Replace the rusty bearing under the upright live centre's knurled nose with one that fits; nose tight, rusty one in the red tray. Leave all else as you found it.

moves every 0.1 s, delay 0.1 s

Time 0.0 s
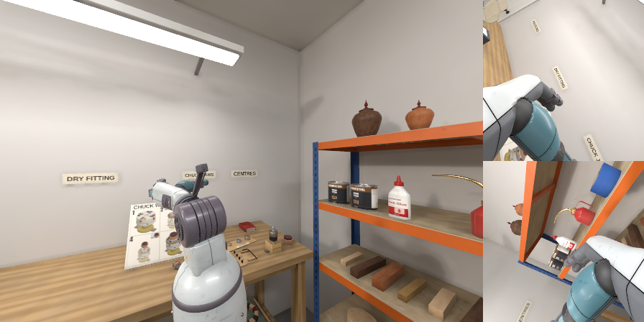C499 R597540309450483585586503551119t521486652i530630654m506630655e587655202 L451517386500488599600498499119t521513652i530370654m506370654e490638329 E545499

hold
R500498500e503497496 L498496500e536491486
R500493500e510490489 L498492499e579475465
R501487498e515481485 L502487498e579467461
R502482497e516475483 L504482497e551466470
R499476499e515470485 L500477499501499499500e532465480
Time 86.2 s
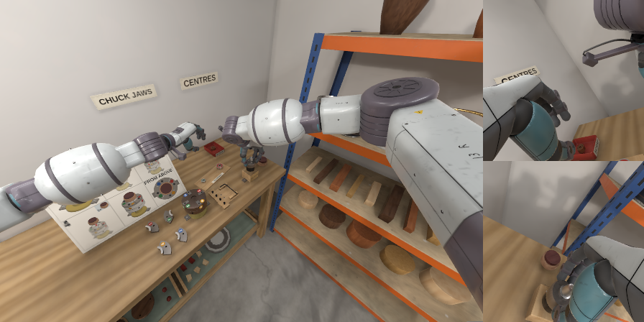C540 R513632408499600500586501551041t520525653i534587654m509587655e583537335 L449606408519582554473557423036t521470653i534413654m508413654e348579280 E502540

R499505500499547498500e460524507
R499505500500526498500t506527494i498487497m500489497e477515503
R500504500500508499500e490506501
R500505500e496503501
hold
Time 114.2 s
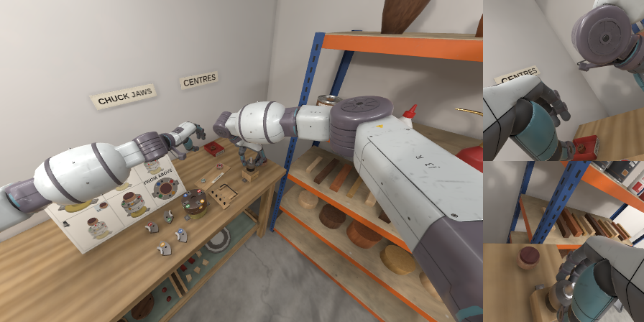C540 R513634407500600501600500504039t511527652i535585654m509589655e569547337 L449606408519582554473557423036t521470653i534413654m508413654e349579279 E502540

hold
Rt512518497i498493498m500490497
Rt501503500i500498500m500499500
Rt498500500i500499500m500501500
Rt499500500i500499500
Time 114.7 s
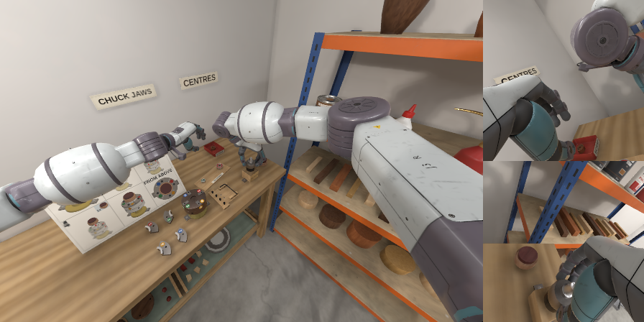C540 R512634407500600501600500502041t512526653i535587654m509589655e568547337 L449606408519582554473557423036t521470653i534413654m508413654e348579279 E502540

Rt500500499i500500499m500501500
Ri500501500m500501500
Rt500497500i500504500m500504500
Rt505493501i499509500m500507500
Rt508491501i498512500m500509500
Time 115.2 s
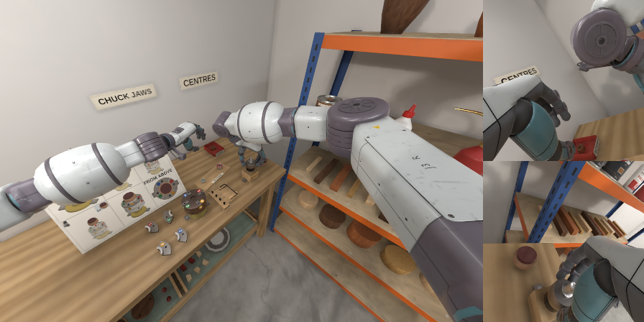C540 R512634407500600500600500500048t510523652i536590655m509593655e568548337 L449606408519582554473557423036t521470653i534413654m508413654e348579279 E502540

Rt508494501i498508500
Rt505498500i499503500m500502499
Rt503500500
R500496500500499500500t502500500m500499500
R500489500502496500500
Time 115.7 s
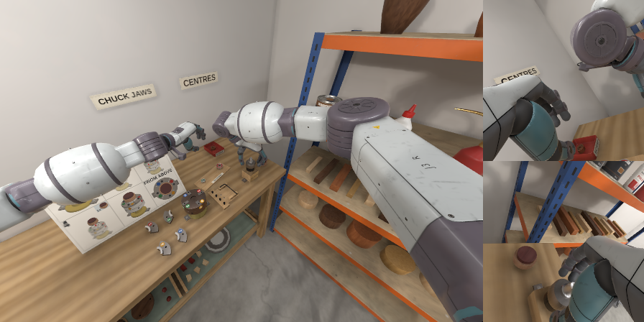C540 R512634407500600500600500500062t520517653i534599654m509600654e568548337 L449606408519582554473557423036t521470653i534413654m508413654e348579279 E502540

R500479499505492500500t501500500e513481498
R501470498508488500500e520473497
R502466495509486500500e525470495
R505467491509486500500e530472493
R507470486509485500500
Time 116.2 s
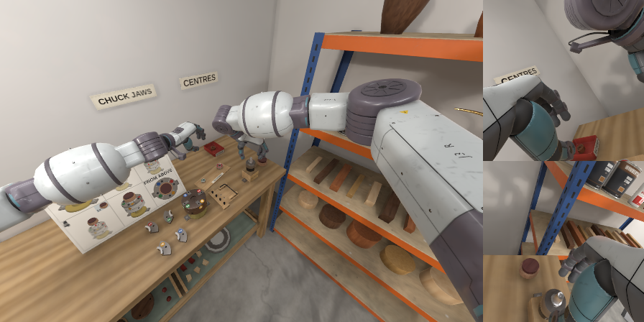C540 R513623407500600510599499516062t521516653i534599654m509599655e576538336 L449606408519582554473557423036t521470653i534413654m508413654e348579279 E502540

R511474480509485500500
R514479475508485500500
R516481472508486500500e540480483
R515484474507488500500
R511488480506491500500
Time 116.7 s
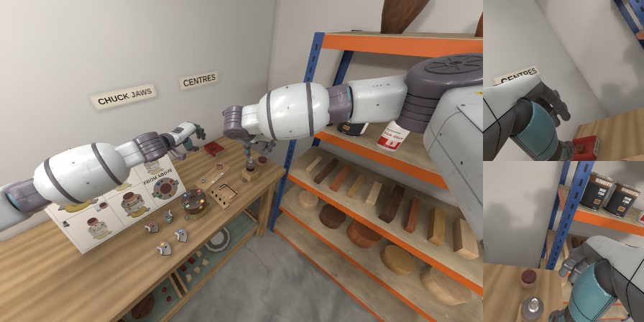C540 R519609395495596526590493542062t521516653i534599654m509599655e595526329 L449606408519582554473557423036t521470653i534413654m508413654e348579279 E502540

R507494488503494500500
R503497496
hold
hold
R500500500500500500500
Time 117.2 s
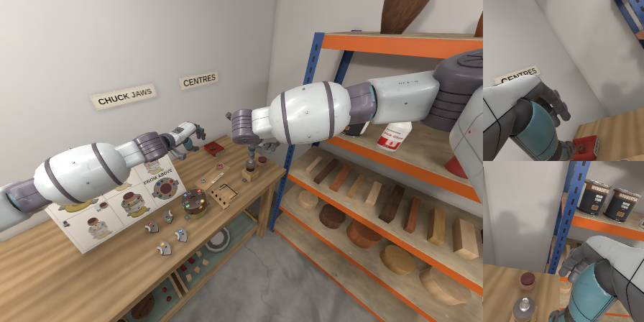C540 R521606391493595530587491549062t521516653i534599654m509599655e603523325 L449606408519582554473557423036t521470653i534413654m508413654e348579279 E502540

hold
hold
hold
hold
hold
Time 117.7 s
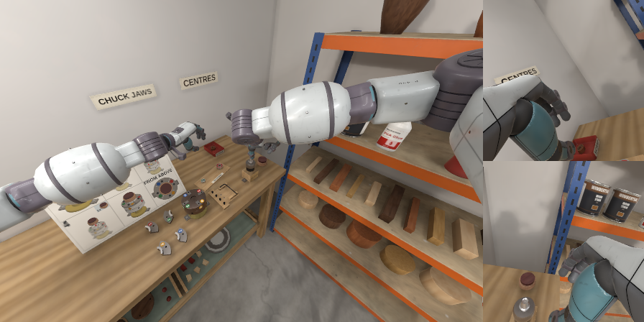C540 R521606391493595530587491549062t521516653i534599654m509599655e603523325 L449606408519582554473557423036t521470653i534413654m508413654e348579279 E502540

hold
hold
hold
hold
hold
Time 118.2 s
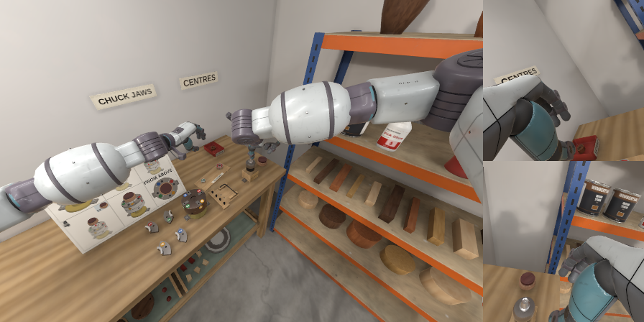C540 R521606391493595530587491549062t521516653i534599654m509599655e603523325 L449606408519582554473557423036t521470653i534413654m508413654e348579279 E502540

done
